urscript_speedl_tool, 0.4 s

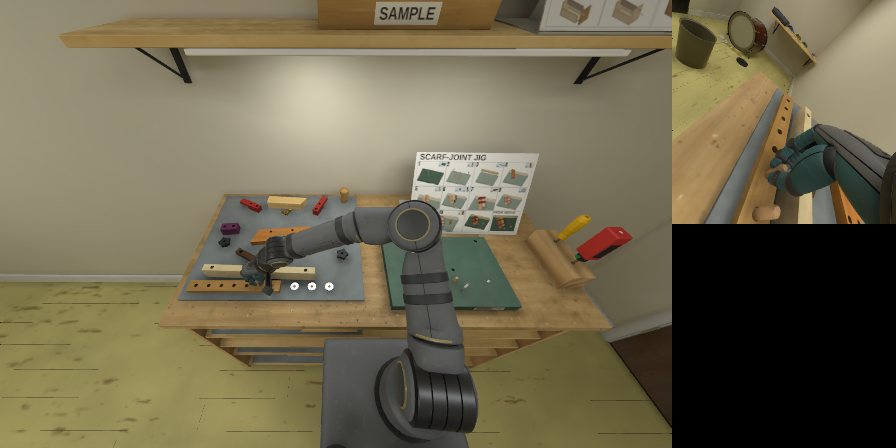R -239 634 321, 0 100 0, -97 0 26, 2, tips 13 31 104, 20 46 105, 5 46 105. Base. Head 0 49. Camera 1543, 0 75 66, 100 0 0

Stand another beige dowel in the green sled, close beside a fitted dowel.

speedl(in_tool([-0.004, -0.003, -0.102, 0.00, 0.00, 0.00]), a=5)
rq_move(255)
set_thumb([0.001, 0.004, 0.000])
set_index([-0.003, -0.007, -0.002])
set_middle([0.000, -0.002, -0.001])
set_base([0.000, 0.000, 0.000])
set_head([0.00, 0.00])
